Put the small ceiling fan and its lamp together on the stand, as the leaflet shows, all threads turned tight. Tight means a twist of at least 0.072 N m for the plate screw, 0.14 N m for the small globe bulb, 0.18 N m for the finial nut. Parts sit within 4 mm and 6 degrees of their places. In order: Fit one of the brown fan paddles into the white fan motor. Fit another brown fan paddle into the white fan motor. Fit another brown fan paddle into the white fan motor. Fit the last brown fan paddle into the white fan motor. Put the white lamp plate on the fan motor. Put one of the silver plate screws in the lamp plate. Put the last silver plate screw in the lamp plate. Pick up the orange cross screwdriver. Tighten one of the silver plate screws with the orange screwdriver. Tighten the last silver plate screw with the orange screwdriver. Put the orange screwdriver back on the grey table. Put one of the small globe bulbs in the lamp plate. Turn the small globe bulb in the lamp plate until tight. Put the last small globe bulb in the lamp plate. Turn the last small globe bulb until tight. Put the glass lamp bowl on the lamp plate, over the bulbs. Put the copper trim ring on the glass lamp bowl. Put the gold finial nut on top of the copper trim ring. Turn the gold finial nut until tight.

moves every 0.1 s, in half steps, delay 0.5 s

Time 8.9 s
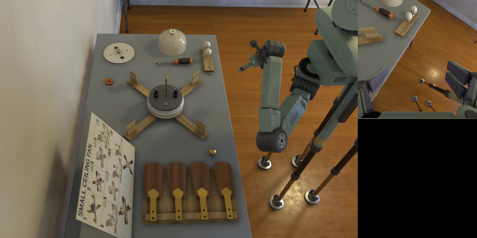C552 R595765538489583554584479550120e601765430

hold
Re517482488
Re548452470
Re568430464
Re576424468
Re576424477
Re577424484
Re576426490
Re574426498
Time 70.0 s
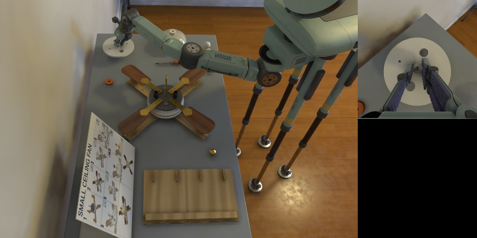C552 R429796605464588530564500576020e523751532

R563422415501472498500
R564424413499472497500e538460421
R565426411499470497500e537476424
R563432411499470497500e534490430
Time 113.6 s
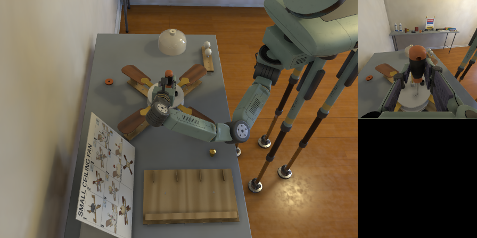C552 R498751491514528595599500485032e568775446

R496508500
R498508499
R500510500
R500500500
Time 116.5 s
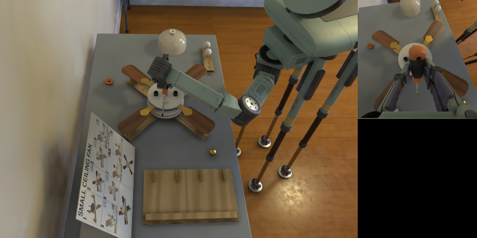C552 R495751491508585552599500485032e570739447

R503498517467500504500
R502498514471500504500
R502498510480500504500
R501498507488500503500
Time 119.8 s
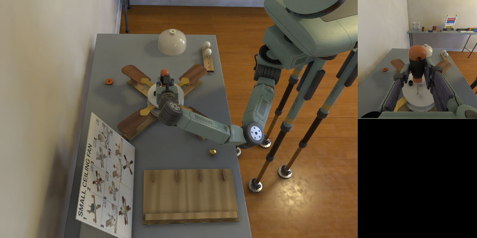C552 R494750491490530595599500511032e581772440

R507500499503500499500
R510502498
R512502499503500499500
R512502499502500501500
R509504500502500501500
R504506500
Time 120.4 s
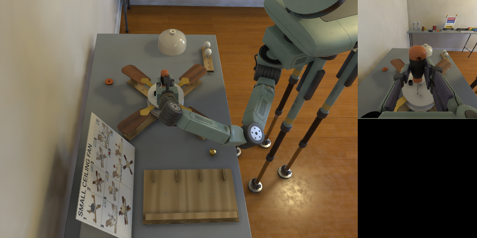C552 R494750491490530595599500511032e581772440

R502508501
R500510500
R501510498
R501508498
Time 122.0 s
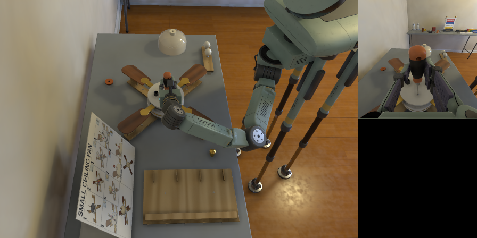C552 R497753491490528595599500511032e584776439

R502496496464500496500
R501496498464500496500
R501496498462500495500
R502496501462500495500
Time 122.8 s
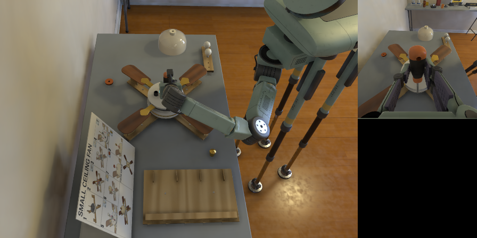C552 R497753490491558581599500511032e583761438

R499496506463500498500
R498498508461500497500
R499496511462500495500e489434528
R499496511464498496500e486440529
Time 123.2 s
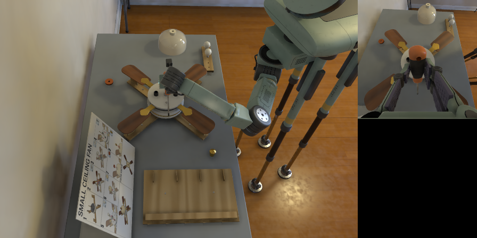C552 R497752490493579562599500511032e581748440

R498496513462500495500e484444532
R499498515464500496500
R498498517468500498500
R498498514472500498500
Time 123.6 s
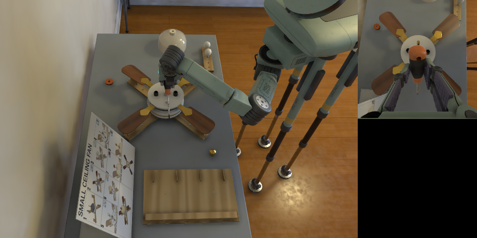C552 R497752491495592538599500511032e579735444

R498498513479500497500
R498498508487500498500
hold
hold
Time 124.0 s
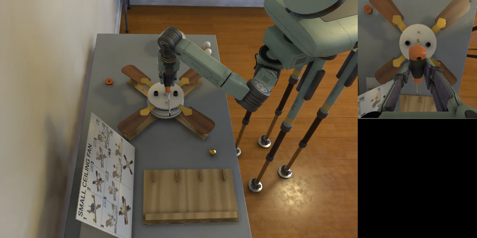C552 R497751494498599512599500512032e575723451

hold
R500494500
R500488500
R501482498509500500500
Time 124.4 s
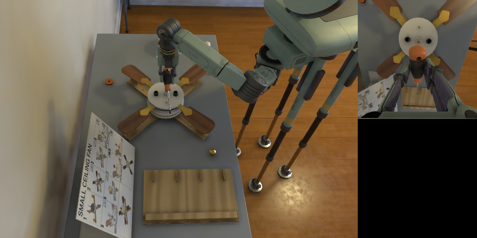C552 R497751497500600499599500511032e572717456

R499480497521500502500
R496482494538500505500
R495486491552500507500
R496490489564500506500
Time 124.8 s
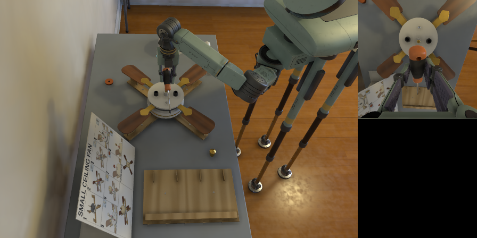C552 R497750496500600499599500511032e573717456

R494494488572500508500
R493498488573500509500
R494498488575500510500
R496498489572500508500
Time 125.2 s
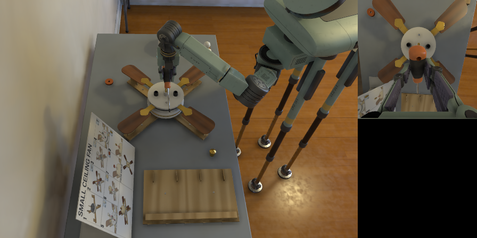C552 R496746496497598519599501511032e574721453

R495500487570500507500
R497506488559500506500
R498512490546500507500e510584498
R499516497527502504500e511552501
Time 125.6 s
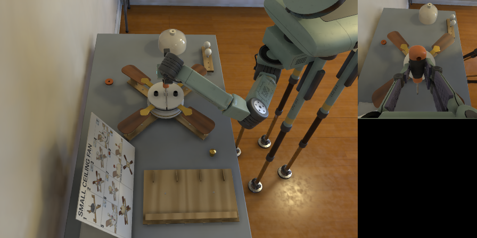C552 R495745493491571570599501512032e578747442

R502520501514502502500
R502518501
R501512498
hold
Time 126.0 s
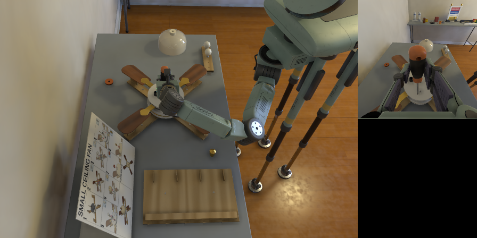C552 R494746490489534593599500512032e580769440

R500502500
hold
hold
hold
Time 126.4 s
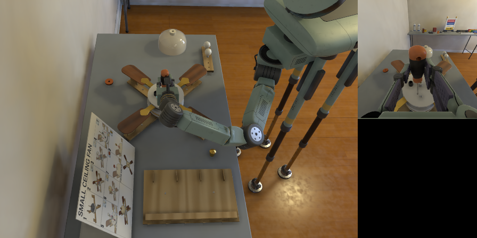C552 R494750490489528595599500511032e581774440

R503500499
R504500500
R508500502501500498500
R510502503
R510504503
R508504502502500501500
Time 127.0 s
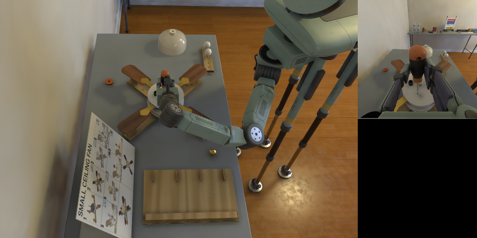C552 R494750490489528595599500511032e581774440

R504506500
R502508501
R502510501
R500510500
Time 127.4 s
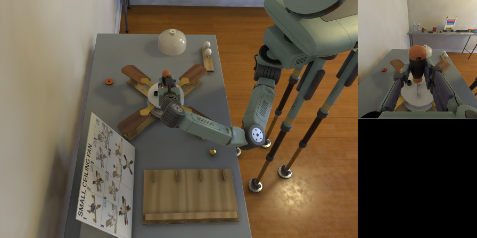C552 R496750491489528595599500511032e583774439

R500508500
R500500500
hold
hold
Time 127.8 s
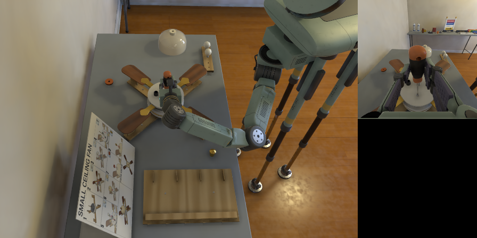C552 R497752491489527596599500511032e584777439

hold
hold
hold
hold
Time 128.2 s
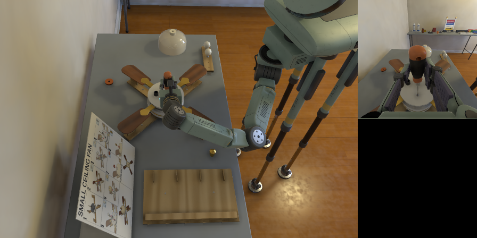C552 R497752491489527596599500511032e584777439

R498500499498500499500
R499502497492500498500
R500500496483500498500
R502498496475500497500
R502498496469500496500
R502498496464500496500
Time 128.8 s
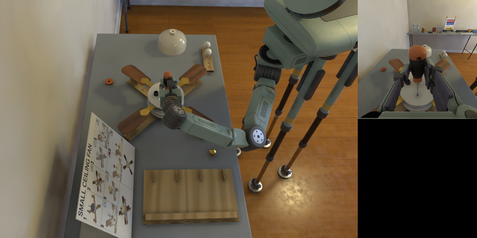C552 R497752491489528596599500511032e584777439

R499498497462500495500
R500496500462500495500
R499496502464500496500
R501496503464500496500
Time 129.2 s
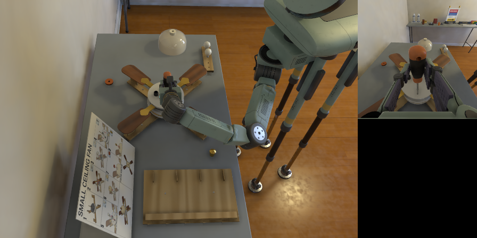C552 R497752490490541591599500511032e583771439

R501496503462500495500
R501496503461500497500
R498496504461500497500
R499496506462500495500
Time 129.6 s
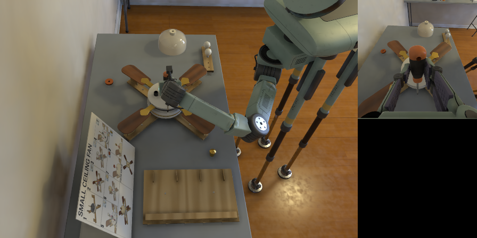C552 R497752490492564576599499511032e582757439

R498498508462500495500
R499498511462500495500
R498496513464500496500e488440530
R498496514462500495500
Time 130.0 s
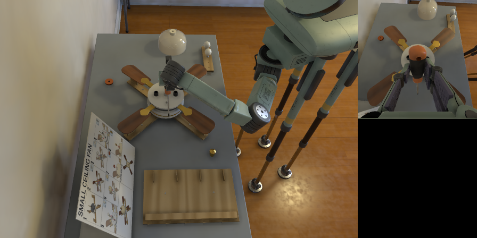C552 R497751490493583556599500511032e580744441

R498496517462500495500
R498498517466500497500
R498500514472500498500
R499498511481500498500
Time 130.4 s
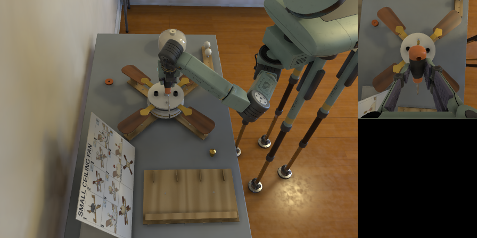C552 R497751492497595532599499511032e577733446

R500498509487500498500
hold
hold
R500500500
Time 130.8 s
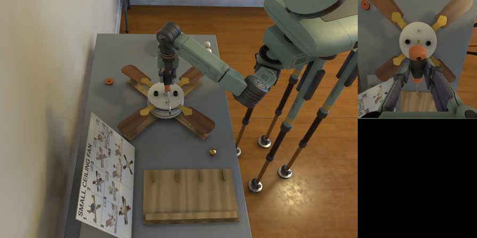C552 R497750495500600506599500512032e573721453

hold
R500500500500500500507
R500494500
R500488500
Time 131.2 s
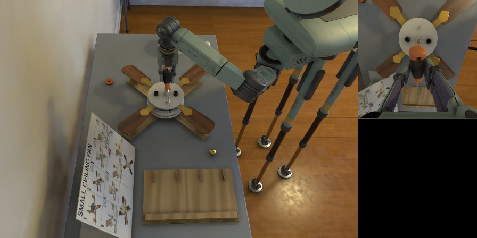C552 R496750497500600498599500512032e571717457

R498482499508500502500
R497480496521500503500
R496482494539500503500
R495486491553500506500
R494492488565500507500
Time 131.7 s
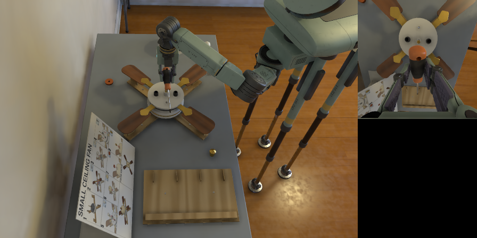C552 R496750497500600499599500512032e571717457

R495496487572500508500
R495498487573500509500
R495498487573500509500
R494498488572500508500
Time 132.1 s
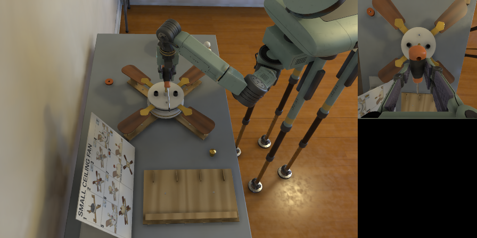C552 R496746496498598518599500512032e573721454

R494502488567500508500
R496508489559500506500
R498514490547500505500e512582497
R501516494528500502500e511558501
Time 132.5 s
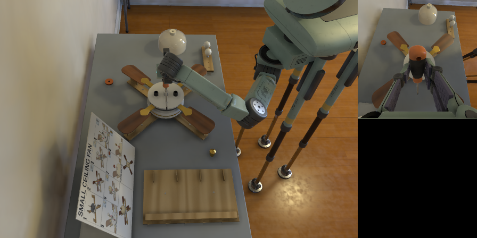C552 R495745493492571570599500511032e577747442

R503518499514500502500e509534500
R502518501e506524501
R502512501e504510500
hold
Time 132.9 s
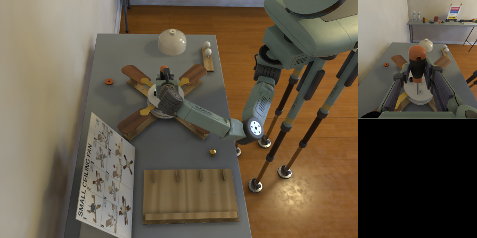C552 R494746491490538592599499511032e578765440

hold
hold
hold
R503502499
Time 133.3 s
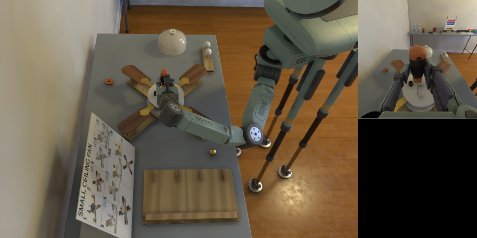C552 R494750490489528595599500511032e581774440

R506502501
R509502500
R511502501502500501500
R511504501
R506506501
R504508502
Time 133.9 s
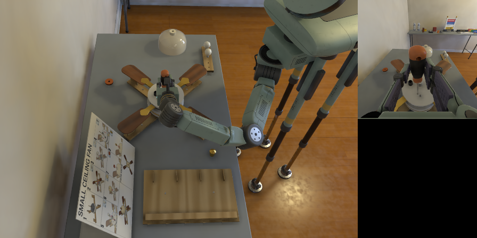C552 R495750490489529595599500511032e581774440

R502510501
R500510500
R500508500
R500500500
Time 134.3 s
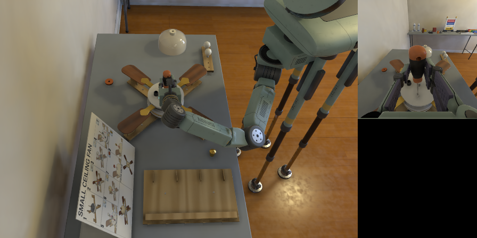C552 R497751491489528595599500512032e583776439

hold
hold
hold
hold
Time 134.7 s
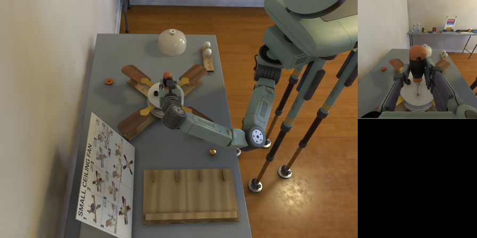C552 R497752491489528595599500511032e583777440

hold
hold
R500500500498500499500
R501500498492500498500
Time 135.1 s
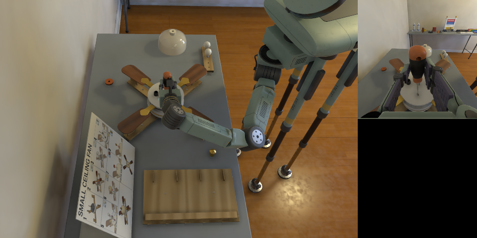C552 R497752491489528595599500511032e583777440

R502502496486502498500
R502500496479502498500
R502500496472500498500
R502496496466500497500
R502496496466500497500
R501496498469500496500
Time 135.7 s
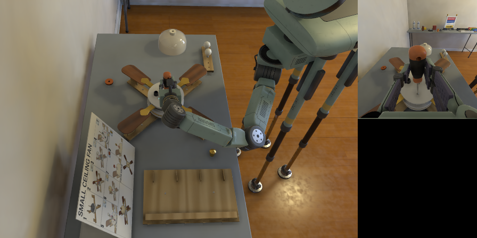C552 R497753490489531594599500511032e583776439

R502498501475500497500
R502498501481500498500
R500500500489500499500
R500500500496500500500
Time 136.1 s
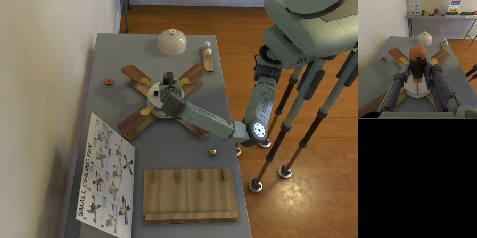C552 R497752490491551586599500511032e582766439

hold
hold
R500496500504500500500
R500494500511500501500
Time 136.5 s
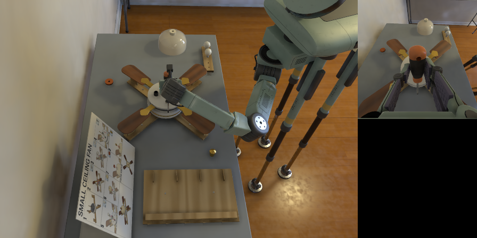C552 R498752490492565576599500511032e581757439

R500492500519500502500
R500490500525500503500
R499488502534500503500
R498490504538500505500
